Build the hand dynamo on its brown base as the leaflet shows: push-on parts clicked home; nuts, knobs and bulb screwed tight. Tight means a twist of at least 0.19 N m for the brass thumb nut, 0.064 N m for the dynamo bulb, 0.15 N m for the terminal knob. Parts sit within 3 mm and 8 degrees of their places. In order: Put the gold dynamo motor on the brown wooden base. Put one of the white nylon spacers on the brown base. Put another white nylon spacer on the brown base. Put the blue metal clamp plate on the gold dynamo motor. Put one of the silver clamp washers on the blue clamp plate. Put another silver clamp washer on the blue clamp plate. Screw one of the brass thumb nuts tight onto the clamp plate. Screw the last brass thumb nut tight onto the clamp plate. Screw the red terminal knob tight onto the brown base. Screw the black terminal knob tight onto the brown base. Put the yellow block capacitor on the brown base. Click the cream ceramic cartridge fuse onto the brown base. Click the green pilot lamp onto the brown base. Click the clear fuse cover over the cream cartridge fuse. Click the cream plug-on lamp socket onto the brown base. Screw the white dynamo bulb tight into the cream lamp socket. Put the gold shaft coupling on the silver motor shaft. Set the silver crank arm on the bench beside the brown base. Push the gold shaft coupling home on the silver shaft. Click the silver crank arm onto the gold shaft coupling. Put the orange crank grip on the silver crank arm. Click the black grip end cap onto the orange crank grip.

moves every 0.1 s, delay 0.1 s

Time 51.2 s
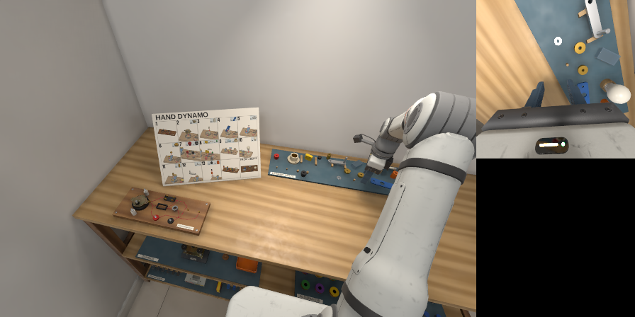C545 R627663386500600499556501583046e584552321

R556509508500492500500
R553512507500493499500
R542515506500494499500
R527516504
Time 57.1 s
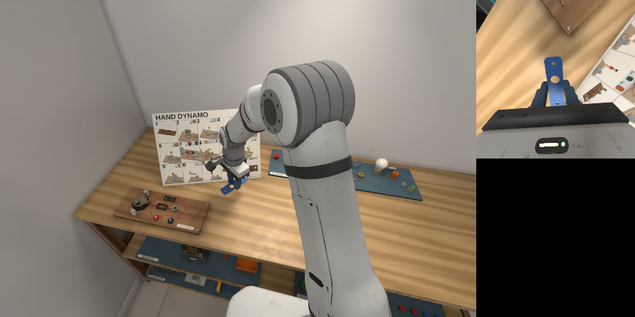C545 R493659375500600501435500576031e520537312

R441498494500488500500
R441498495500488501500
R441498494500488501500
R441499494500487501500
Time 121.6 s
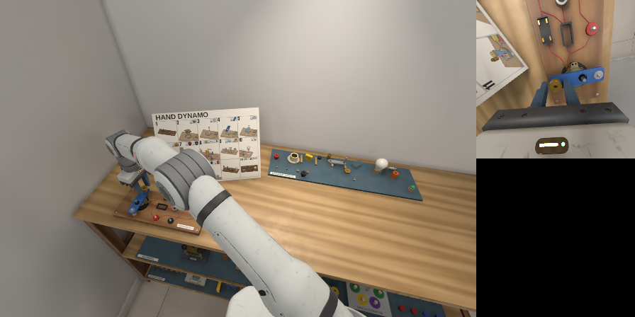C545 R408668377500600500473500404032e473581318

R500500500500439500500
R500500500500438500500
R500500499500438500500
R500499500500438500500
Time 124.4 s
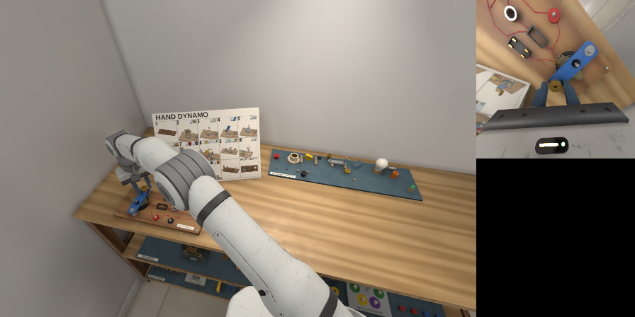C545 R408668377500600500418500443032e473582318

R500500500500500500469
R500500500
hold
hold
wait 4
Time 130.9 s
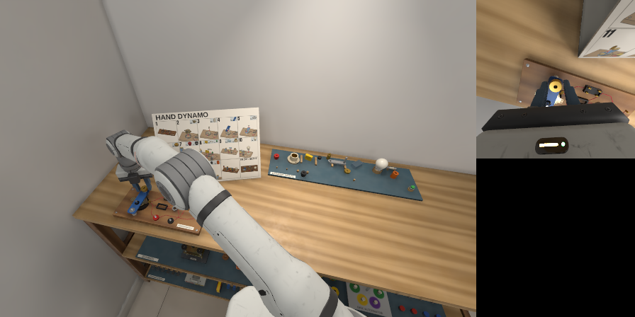C545 R408668377499600500596500528031e473581318

R500500500500459500500
R500500500500479499500
hold
hold
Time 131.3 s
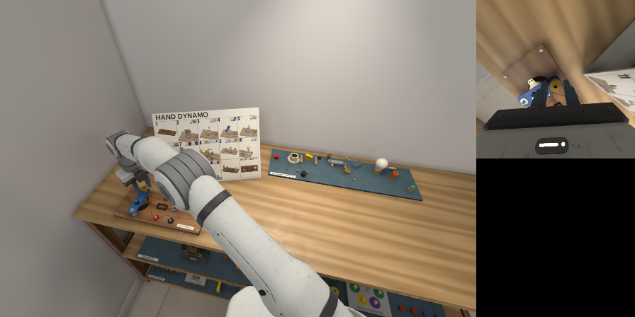C545 R408668377500600500566500575031e473582318

hold
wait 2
R500501499
hold
hold
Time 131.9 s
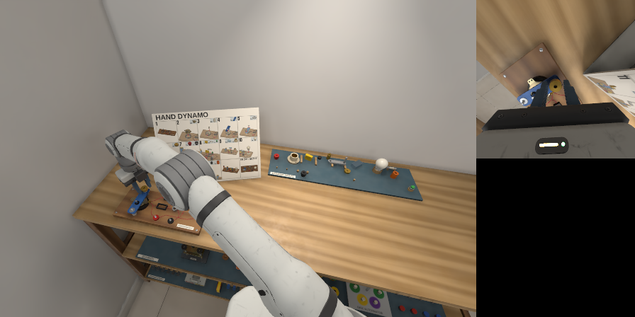C545 R408668377500600500566500575031e473582318

hold
R501500500500500500469
hold
hold
R500499500
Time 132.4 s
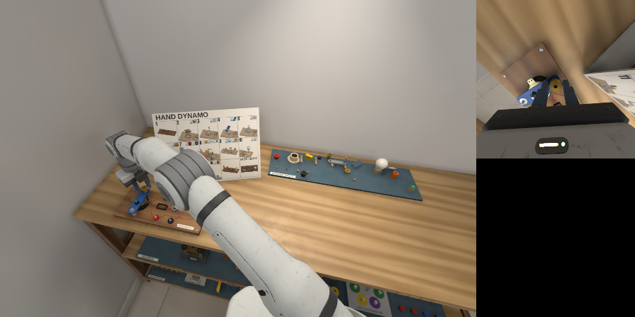C545 R408668377500600500566500575026e473582318

hold
hold
R500499500500505500500
R500499500500516500500
R500499500500530500500
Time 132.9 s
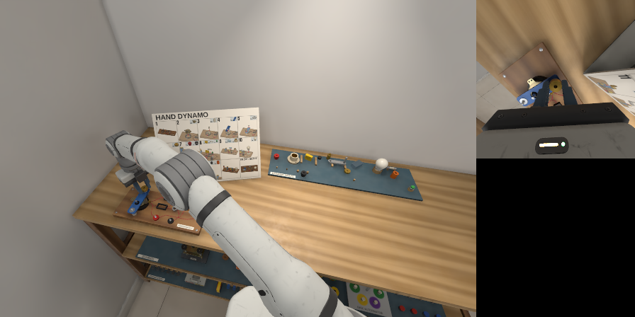C545 R408668377500600500567500574025e473582318

R500499500500543500500
R500499500500551500500
R500499500500554500500
R500499501500554500500
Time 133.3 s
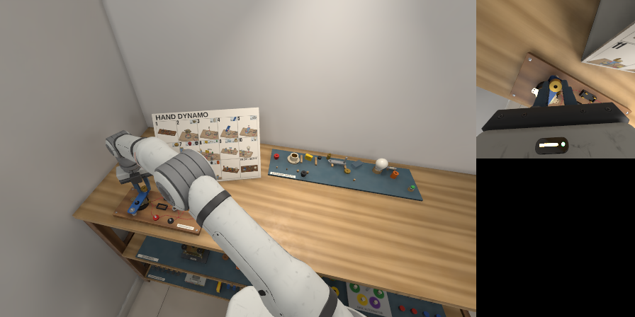C545 R408668377500600500596500529025e473582318

R500499501501555500500
R501499501501555500500
R501499501500555500500
R501499500500555500500
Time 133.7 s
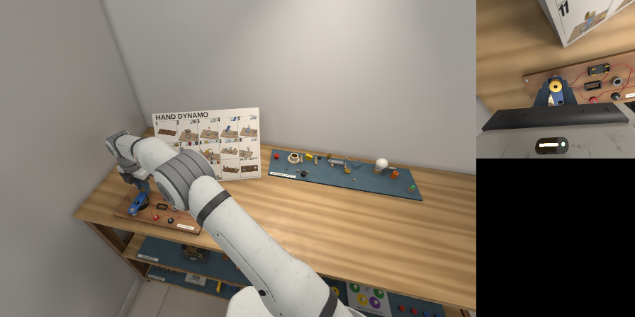C545 R408668377500600500589500455025e473582318

R501499500500555500500
R501499500500553499500
R501499500500551499500
R501499500500541499500
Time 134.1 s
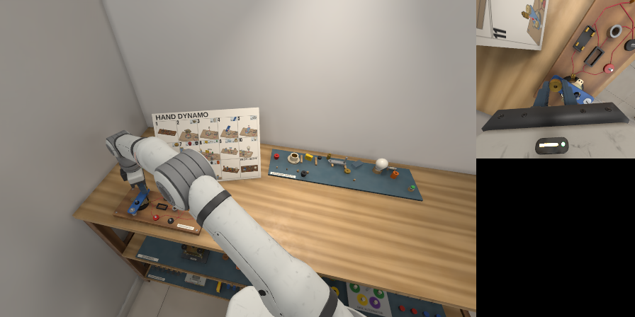C545 R408668377500600500533500406025e473582318

R501499500500524500500
R500499500500511500500
R500499500500506500500
hold
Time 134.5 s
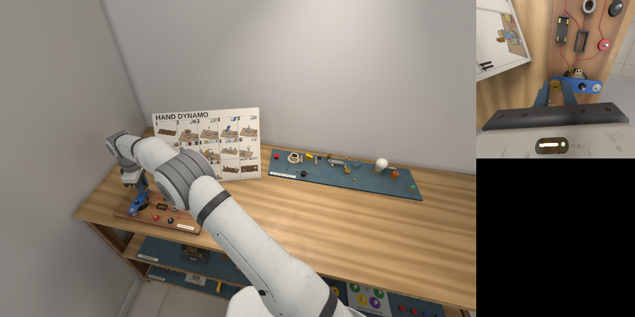C545 R408668377500600500496500400025e473582318

hold
hold
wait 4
R500499500500501500516
hold
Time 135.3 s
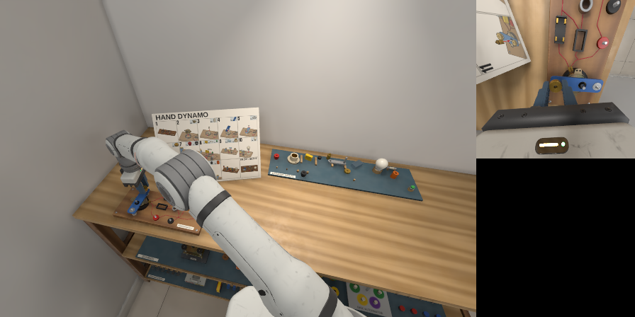C545 R408668377500600500493500400024e473582318

hold
hold
R500495499
R500485499
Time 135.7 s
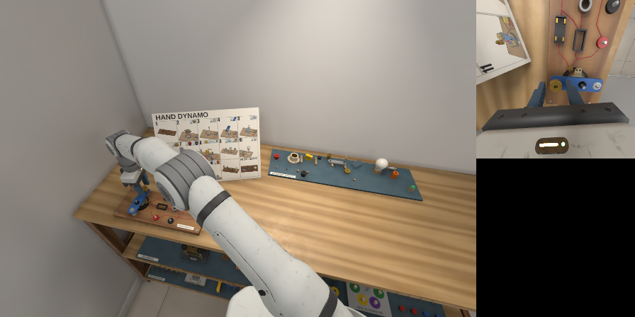C545 R408668377500600500493500400040e473582318

R508475501500499500500
R522468504500497500500
R538470506500494500500
R550478507500492500500
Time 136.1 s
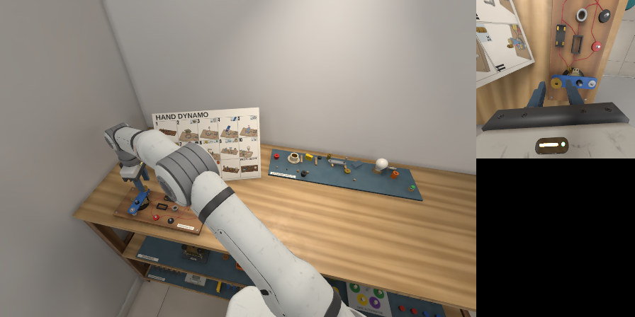C545 R412660378500600500494500400040e477575317

R557489508500491500500
R559495509500491500500
R560497509500490500500
R559498508500490500500
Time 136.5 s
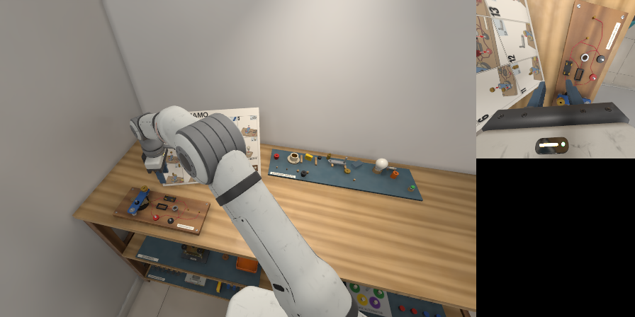C545 R433654381500600500506500400040e489559317

R559499508500491499500
R559501509500491499500
R560501509500491500500
R560501509500491500500
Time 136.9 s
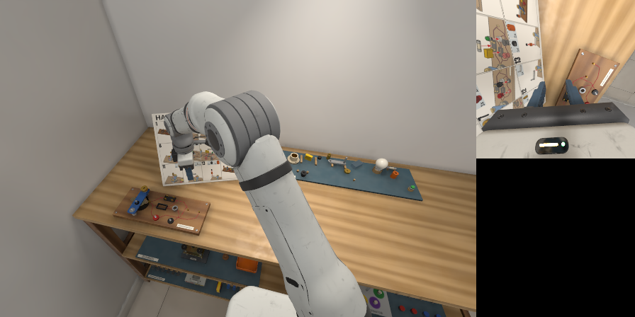C545 R457654384500600500520500402040e502549317

R559501508500490499500
R559502508500490499500
R559502508500491500500
R559502509500491500500
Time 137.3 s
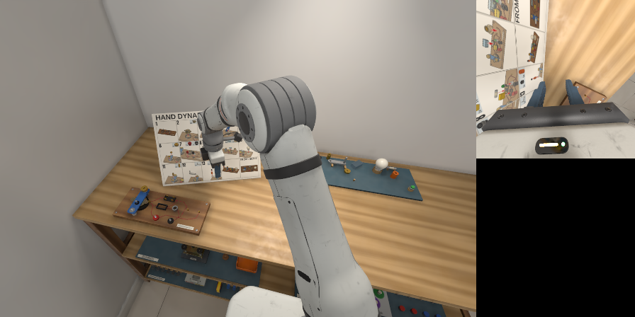C545 R481654388500600500533500406040e514544318

R559502509500491499500
R559502509500490499500
R559502508500490500500
R559503508500491500500
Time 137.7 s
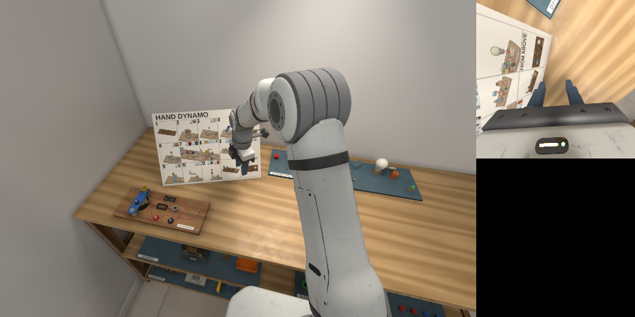C545 R506655391500600500545500411040e525541319

R559503508500491499500
R559503509500491499500
R559503509500490500500
R559503509500490500500
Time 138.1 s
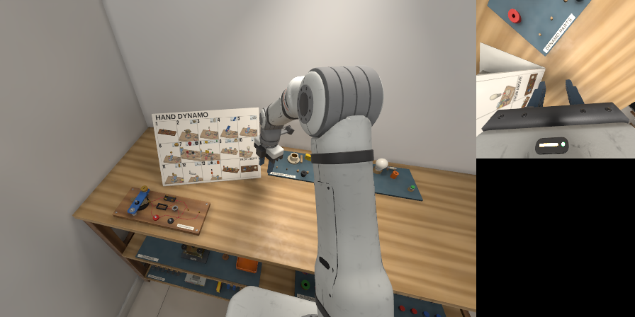C545 R530657395500600500557500418040e537541321

R559503508500490499500
R559503508500491499500
R559503508500491500500
R559504509500491500500
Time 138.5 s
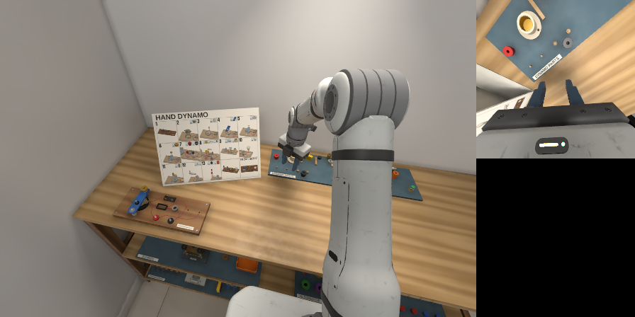C545 R553658398500600500567500426040e548544324

R559504509500491499500
R559505508500491499500
R559504508500490500500
R559505508500490500500
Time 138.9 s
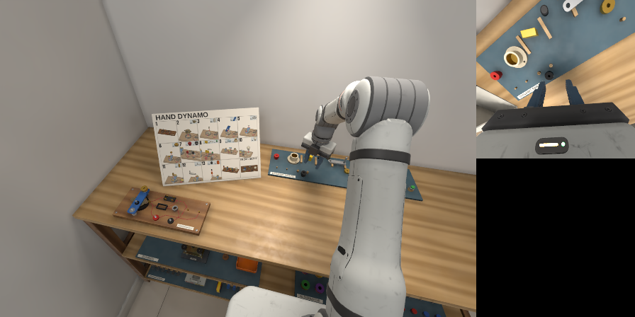C545 R578660401500600500576500435040e560549327

R559506509500491499500
R558507509500491499500
R556509508501491500500
R553513507501492500500
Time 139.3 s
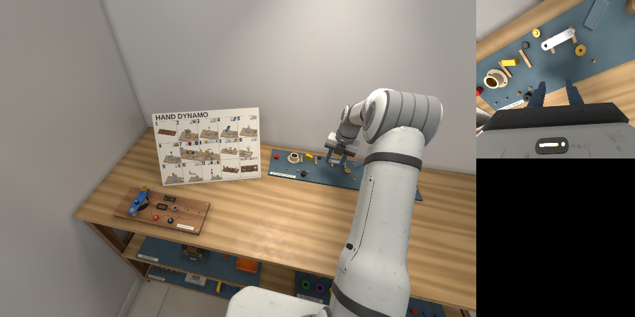C545 R602662405500600499584500446040e573557330

R542515506500493500500
R527517504
R512513502500498499500
R504506500
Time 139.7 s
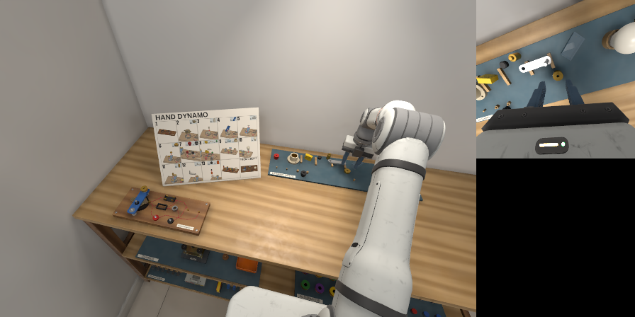C545 R619668407499600499589501455040e582568333

hold
hold
hold
hold
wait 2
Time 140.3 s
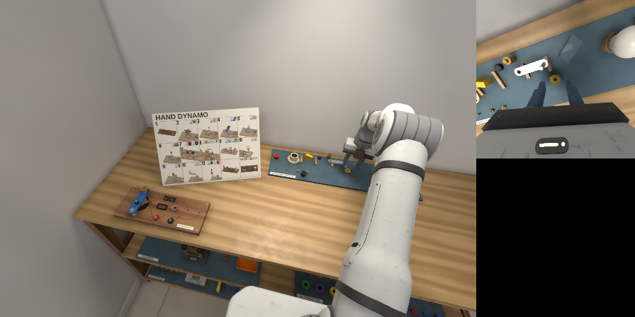C545 R620669407500600500589500455040e583569334

R500505500
R499510500
R499514500
R500515501
R500514500
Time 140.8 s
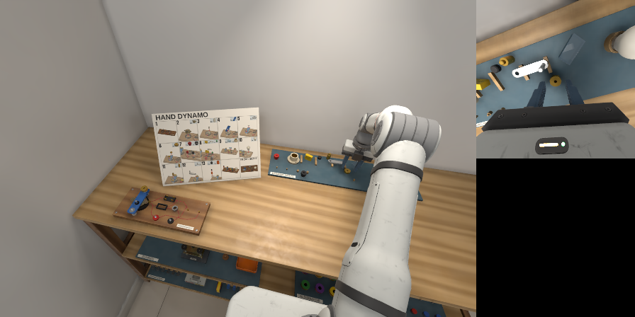C545 R620673407500600500589500455040e583571334

R500511500
R500505500
hold
hold
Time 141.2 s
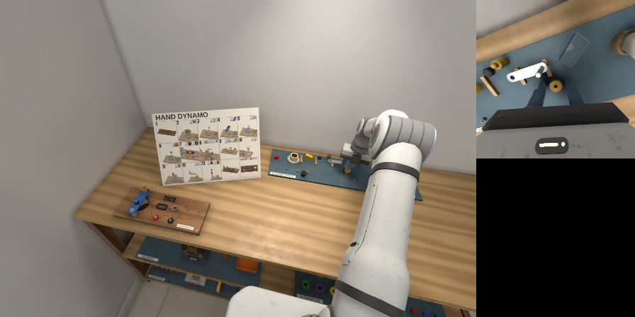C545 R620677408500600500589500455040e584573336

R500500500500500500460
hold
hold
hold
hold
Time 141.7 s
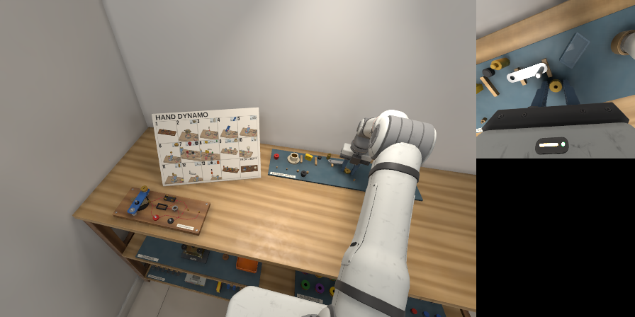C545 R620677408500600500589500455026e584573336

hold
R500498499
R499490499
R497481499500498500500
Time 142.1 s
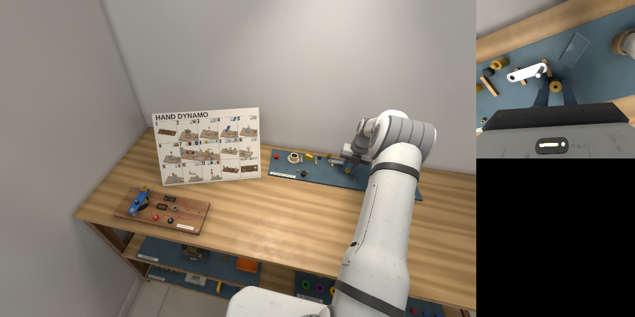C545 R620677407500600500589500455025e584573335

R487472497500493500500
R475470494500486500500
R460472490500478500500
R450479487500472500500
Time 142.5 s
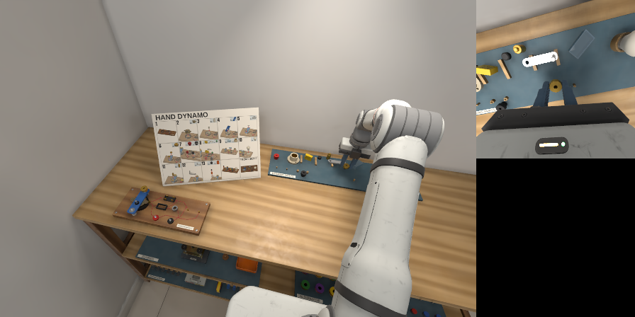C545 R613666406500600500595500468025e580565333

R444486486500469501500
R442490486499468501500
R442493486499468501500
R442494486500468500500
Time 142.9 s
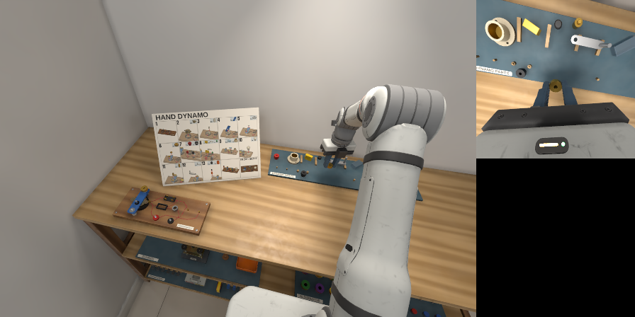C545 R590661401500600500599500511025e568552328

R442495485500468500500
R442495485500468501500
R442496486500468501500
R442497486500468501500
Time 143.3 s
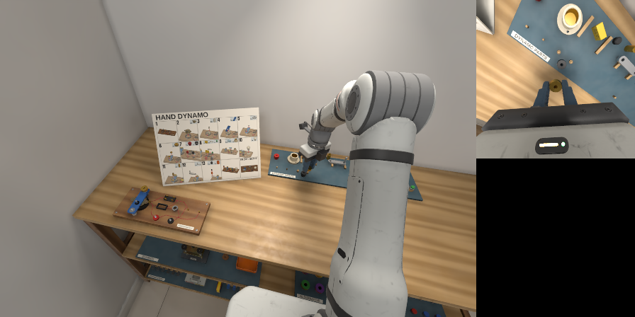C545 R567659395500600500585500553025e556544324

R441497486500467500500
R441496485500467500500
R441497485500468500500
R442497485500468501500
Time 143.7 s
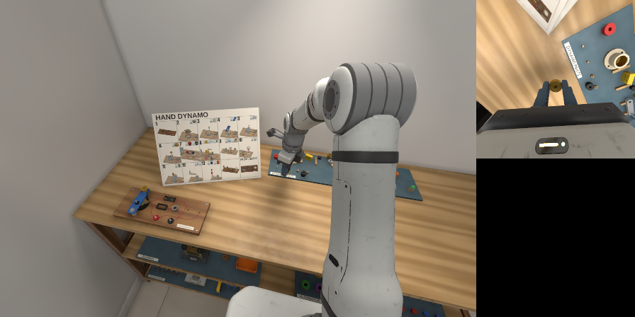C545 R543658389500600500552500586025e544539319

R442498486500468501500
R442497486500468501500
R442497486500468500500
R442498486500468500500
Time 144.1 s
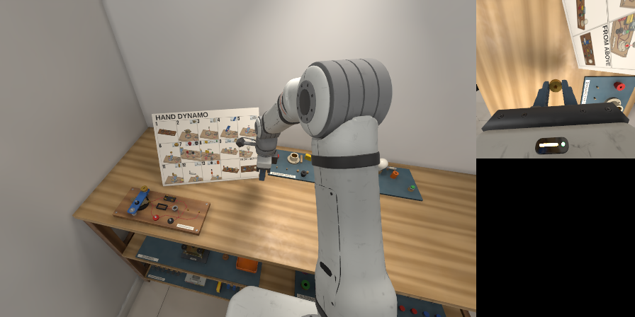C545 R519657383500600500509500600025e533537316

R442498486500468500500
R441498485500468501500
R441498485500467501500
R442498485500467501500
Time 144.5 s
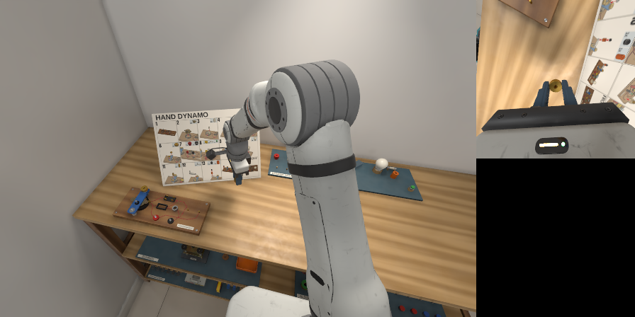C545 R495657378500600500464500593025e522537313

R442498486500468500500
R442499486500468500500
R441499486500468500500
R442499486500468501500
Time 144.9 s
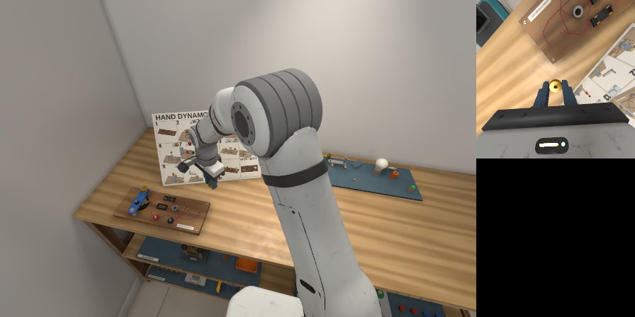C545 R472656372500600501426500567025e511539310

R442499486500468501500
R442499485500468501500
R441500485500468500500
R442500486500468500500
